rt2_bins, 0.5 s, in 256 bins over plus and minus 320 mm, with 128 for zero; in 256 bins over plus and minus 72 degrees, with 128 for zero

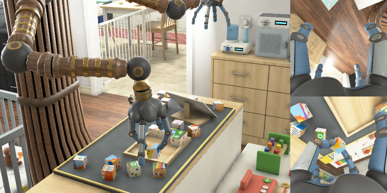R 693 -508 117, 14 1 -99, 98 12 14, 36, tips 0 -27 179, 132 0 168, 0 28 179, -132 0 168. L 575 755 290, 0 0 -100, 0 -100 0, 195, tips 0 110 179, 110 0 179, 0 -110 179, -110 0 179. Base. Camera 1180 -1656 801, -38 85 -37, 92 39 -4

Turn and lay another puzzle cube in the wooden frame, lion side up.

0 122 170 128 130 114 208 227 128 128 128 128 128 128 128 128 128 128 128 128 128 128 128 128 128 128 0 128 128 128 128 128 128 128 128 128 128 128 128 128 128 128
